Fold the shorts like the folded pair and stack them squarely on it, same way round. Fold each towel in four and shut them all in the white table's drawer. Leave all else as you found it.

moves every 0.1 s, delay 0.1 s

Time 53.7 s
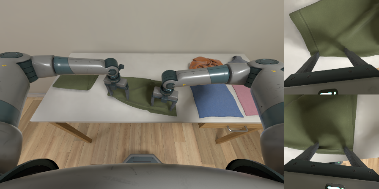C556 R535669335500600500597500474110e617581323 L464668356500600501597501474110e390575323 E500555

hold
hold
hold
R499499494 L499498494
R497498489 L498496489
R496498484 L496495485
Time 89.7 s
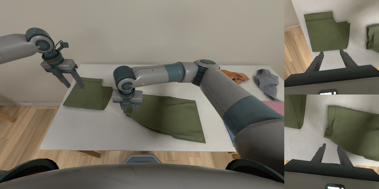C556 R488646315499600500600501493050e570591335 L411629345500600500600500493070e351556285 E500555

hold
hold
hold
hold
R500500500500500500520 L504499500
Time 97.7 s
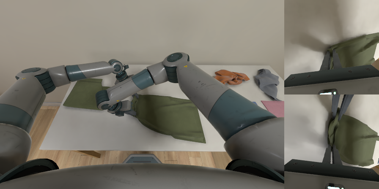C556 R491670324543589516590457494007e539583334 L494671355541589482590457494011e397591322 E500555

hold
hold
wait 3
R506494499500500503500 L505494499500500502500
R511486498500500505500 L511486499500500504500
R516479498500500506500 L516478499500500505500
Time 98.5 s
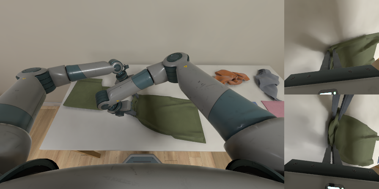C556 R492670324543589516590458494006e542582335 L495670355541589482590458494011e398591323 E500555

R518475497501500506490e525476510 L518474499501500506500
R518474496501500505500e521467510 L518473498501500506500
R518474496500500505500e522467509 L517473497501500505500
R518474497500501505500e524472507 L517474498500500505500
R518475497500501505500 L518475498500501505500
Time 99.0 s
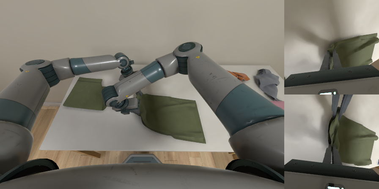C556 R499660323535592517594465494005e551571339 L501660355534593482593465494010e405584328 E500555

R518474497500501505500 L519475499500501505500
R518475497500500505500 L519475498500500505500
R518475497500500505500 L518474498501500505500
R518475497500500505500 L517474498501500505500
R518475497500500505500 L517474499501500505500e523479511
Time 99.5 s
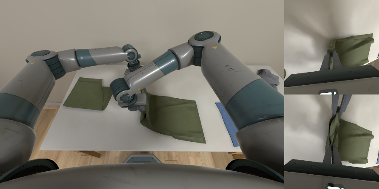C556 R505650322528594517596472494005e563564340 L508650354527595482596472494010e413577333 E500555

R517474497500500505500 L517474499500500505500
R518474497500500505500 L518474499500500505500
R517476497500500504500 L517476498500500505500
R512483497500500503500 L512482498
hold
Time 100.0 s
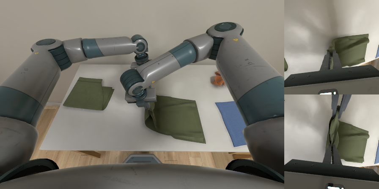C556 R512640321522596518598479494005e575557340 L515640354520596483597479494010e422569337 E500555

hold
hold
R500499499
hold
L501499499
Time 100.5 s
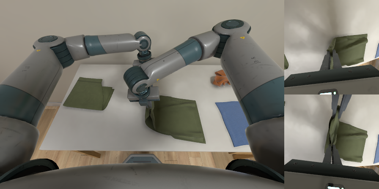C556 R513639321521596517598480494005e576556340 L516639354519597483598479494010e423568337 E500555

hold
hold
hold
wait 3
B500499500
B500493500
